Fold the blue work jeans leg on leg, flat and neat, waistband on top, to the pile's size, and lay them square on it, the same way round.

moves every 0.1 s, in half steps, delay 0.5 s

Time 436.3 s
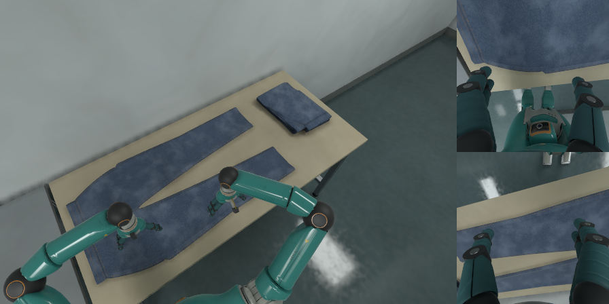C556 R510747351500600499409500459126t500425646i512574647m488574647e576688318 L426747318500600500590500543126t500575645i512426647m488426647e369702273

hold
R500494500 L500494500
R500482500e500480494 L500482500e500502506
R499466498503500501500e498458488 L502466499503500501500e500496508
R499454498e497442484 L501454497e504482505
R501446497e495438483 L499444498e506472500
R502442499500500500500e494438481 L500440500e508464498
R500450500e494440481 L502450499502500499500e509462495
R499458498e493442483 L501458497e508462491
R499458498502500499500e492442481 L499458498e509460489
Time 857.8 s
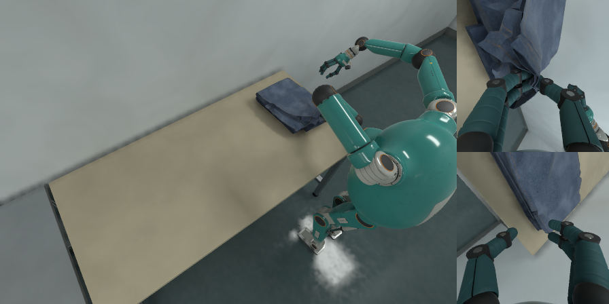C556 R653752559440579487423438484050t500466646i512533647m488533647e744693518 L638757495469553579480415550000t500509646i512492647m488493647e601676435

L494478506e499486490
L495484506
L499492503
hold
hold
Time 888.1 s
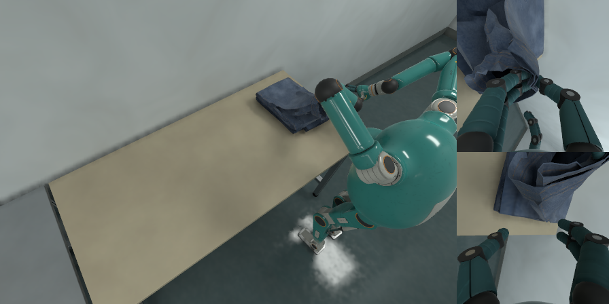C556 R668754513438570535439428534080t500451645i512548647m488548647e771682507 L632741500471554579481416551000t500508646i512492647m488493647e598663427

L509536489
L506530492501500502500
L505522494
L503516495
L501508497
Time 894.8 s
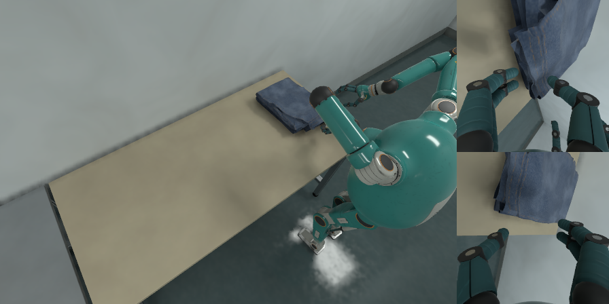C556 R668754513438570535439428534080t500451645i512548647m488548647e772682507 L641771484481568571483427566047t500533645i512469647m488469647e599680435

R494480506496506493500 L491468499493500498500t500517500
R492480507496506493500t500499500 L489464497493500498500t500509500i500489499m500489499
R490478509496506493500 L484460497493500498500t500505499
R490476509495508491500 L482460495491500499500t500503500e494450466
R490476509493508492500 L480462496489498497500
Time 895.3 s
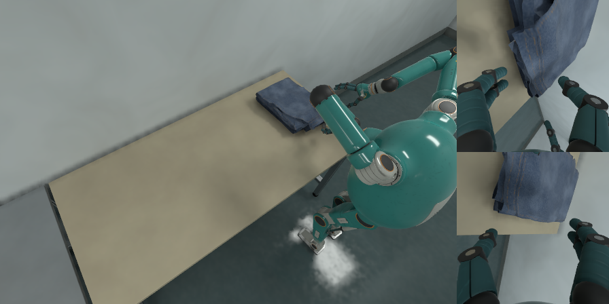C556 R667751514441572535438431538126t500426646i512571647m488571647e770680507 L640766484482570569482429568110t500565646i512437648m488437647e599673432

R490476509493508492500 L477462499489496497500
R488476510495508491500 L473462500489494497500t500499500
R486478510495508491500 L471464501489494497500
R489478512493508492500 L467466502489496497500e497464463
R489480512493508492500 L465466502491496497500
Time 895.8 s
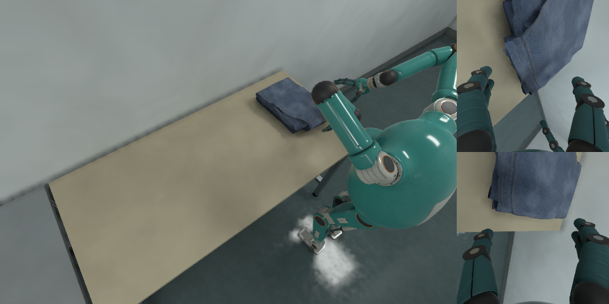C556 R665746515448578535436437544126t500425646i512574647m488574646e766675508 L637757483483575564481434573126t500576645i512426647m488426647e596661423

R486480510493508492500 L466466504491494497500
R486482510493508492500 L464470505489494497500
R487480512496506493500e474478498 L462470506489496497500
R488482514494508494500e474480498 L462470506489496497500
R487482512493508492500e473490502 L464472507489494497500
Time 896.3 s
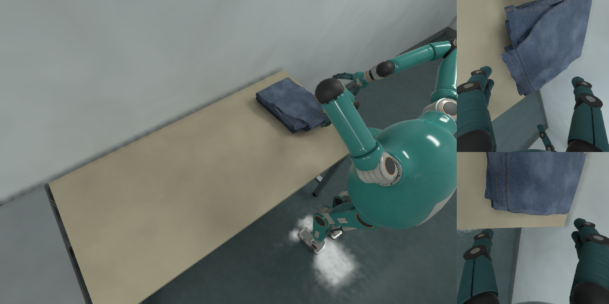C556 R663739518457584534435445553126t500425646i512574646m488574646e760670509 L629747482483582555475443578126t500575646i512426647m488426647e593652413

R485480513493508492500e471492503 L467470508491494497500
R486486515492508494500e475492501 L466476506490494495500
R484484515492508494500 L463474509490496495500
R484484515494508494500 L462474512491496497500
R482488516494508494500 L462478512491494497500
